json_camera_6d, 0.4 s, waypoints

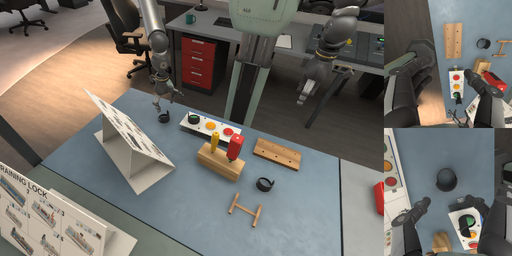R -133 -115 991, -1 69 72, 64 -55 53, 70, tips 0 -45 145, 23 99 133, 0 43 146, -23 102 129. L 407 -119 724, -3 69 73, -57 59 -58, 65, tips 0 42 145, 23 -40 147, 0 -40 147, -23 -41 147. Base. Camera 759, 2 -68 -73
{"right": {"position": [-0.133, -0.115, 0.991], "rotation": [-0.768, -0.469, 0.437, 0.641, -0.552, 0.533], "gripper": 0.070, "thumb": [0.000, -0.045, 0.145], "index": [0.023, 0.099, 0.133], "middle": [0.000, 0.043, 0.146], "ring": [-0.023, 0.102, 0.129]}, "left": {"position": [0.407, -0.119, 0.724], "rotation": [0.824, 0.427, -0.373, -0.566, 0.588, -0.578], "gripper": 0.065, "thumb": [0.000, 0.042, 0.145], "index": [0.023, -0.040, 0.147], "middle": [0.000, -0.040, 0.147], "ring": [-0.023, -0.041, 0.147]}, "base": [0.000, 0.000, 0.000]}

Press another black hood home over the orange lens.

{"right": {"position": [-0.149, -0.099, 1.017], "rotation": [-0.859, -0.376, 0.348, 0.512, -0.621, 0.593], "gripper": 0.071, "thumb": [0.000, -0.045, 0.144], "index": [0.023, 0.103, 0.129], "middle": [0.000, 0.043, 0.146], "ring": [-0.023, 0.102, 0.129]}, "left": {"position": [0.408, -0.118, 0.725], "rotation": [0.824, 0.429, -0.370, -0.566, 0.591, -0.575], "gripper": 0.065, "thumb": [0.000, 0.042, 0.145], "index": [0.023, -0.040, 0.147], "middle": [0.000, -0.041, 0.147], "ring": [-0.023, -0.041, 0.147]}, "base": [0.000, -0.001, 0.000]}
